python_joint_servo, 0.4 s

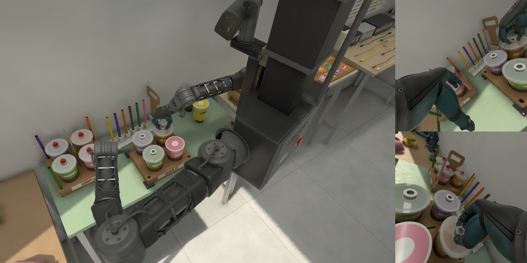R joints 55 26 -77 106 35 -66 44, 489 43 156, 0 1 -100, 82 57 0, 19, tips 15 29 124, 23 62 125, 6 63 124, -10 43 55. L joints 87 93 -102 125 70 -42 19, 451 364 222, 0 0 -100, -94 34 0, 89, tips 14 5 124, 24 -98 126, 6 -99 125, -10 -40 66. Torso joints 449. Base. Camera -206 662 1151, 41 -53 -74, -75 -66 6
right.servo_j([0.966, 0.456, -1.342, 1.850, 0.608, -1.160, 0.775])
right.gripper.move(0.019)
right.move_thumb(0.015, 0.029, 0.124)
right.move_index(0.023, 0.062, 0.125)
right.move_middle(0.006, 0.063, 0.124)
right.move_ring(-0.010, 0.043, 0.055)
left.servo_j([1.514, 1.621, -1.772, 2.181, 1.214, -0.738, 0.340])
left.gripper.move(0.089)
left.move_thumb(0.014, 0.005, 0.124)
left.move_index(0.024, -0.098, 0.126)
left.move_middle(0.006, -0.099, 0.125)
left.move_ring(-0.010, -0.040, 0.066)
torso.move(0.449)
base.move(0.000, 0.000, 0.000)

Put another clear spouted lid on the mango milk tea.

right.servo_j([0.966, 0.459, -1.340, 1.854, 0.609, -1.166, 0.775])
right.gripper.move(0.017)
right.move_thumb(0.015, 0.028, 0.124)
right.move_index(0.023, 0.063, 0.125)
right.move_middle(0.006, 0.065, 0.125)
left.servo_j([1.515, 1.622, -1.771, 2.183, 1.215, -0.740, 0.340])
left.move_thumb(0.015, 0.005, 0.124)
left.move_ring(-0.010, -0.041, 0.065)
